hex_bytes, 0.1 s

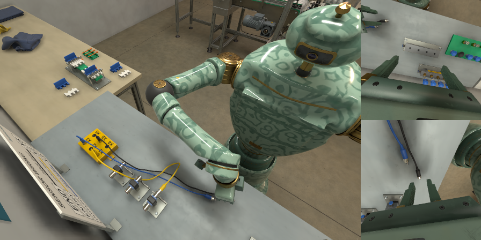R 156 606 162, 28 96 -8, 33 -2 95, 31. L 279 418 -35, 0 100 0, 79 0 -61, 110. Base. Camera 1531, -1 79 61, 100 2 0

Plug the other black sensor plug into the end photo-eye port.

82D7F1864809800820B85800800800800800800000800800800
